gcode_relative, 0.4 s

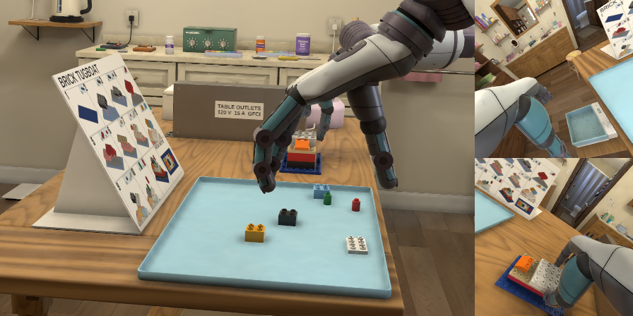R 774 -405 77, 2 1 -100, 99 14 3, 36, tips 21 19 153, 21 96 154, 9 55 79. L 580 542 215, 0 0 -100, -94 -33 0, 119, tips 22 14 152, 30 -130 154, 6 -130 154. Base. Camera 458 1436 438, 24 -94 -23, -97 -26 4

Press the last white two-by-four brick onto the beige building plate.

T1 G91 G1 X0.5 Y-1.1 Z-11.4 A-0.3 B0.4 C0.0 S20.9
